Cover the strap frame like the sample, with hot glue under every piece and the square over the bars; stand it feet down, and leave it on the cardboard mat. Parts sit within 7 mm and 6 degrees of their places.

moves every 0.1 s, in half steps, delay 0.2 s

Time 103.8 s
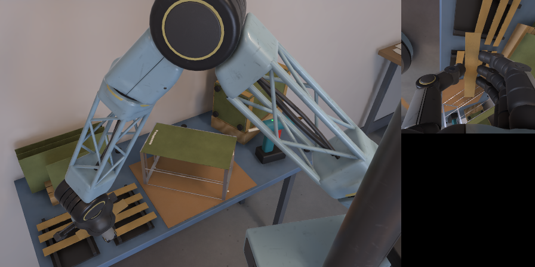C541 R441705402495588547431463562022t500483675i530528678m500528678r470529678e507544367

R542418602501482458500
R538432612495484460500
R534452623489484466500
R531474631482486469500
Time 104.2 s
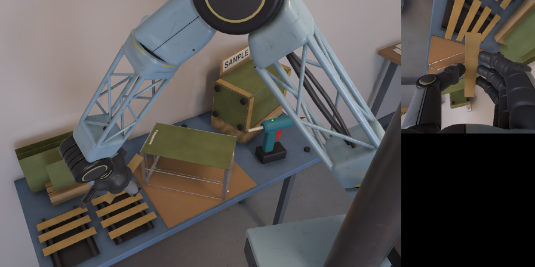C541 R452686423513585552414483549022t500483675i530528678m500528678r470529678e518538377

R531494631478486475500
R530512625474488486500e527534600
R529524617470488492500e529540603
R531534611466490498500e522542587
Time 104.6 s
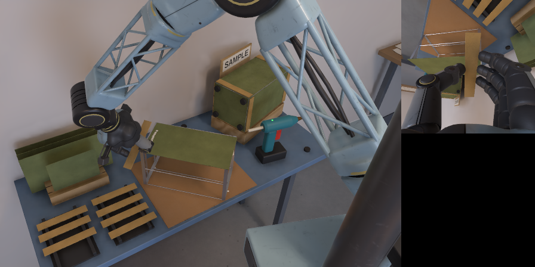C541 R459681447525587543409506541022t500483675i530528678m500528678r470529678e522541391

R529542603462490504500e512542571
R525544585457490513500e519542571
R522542569453492523500e534544581
R515532548462496522500e535538568
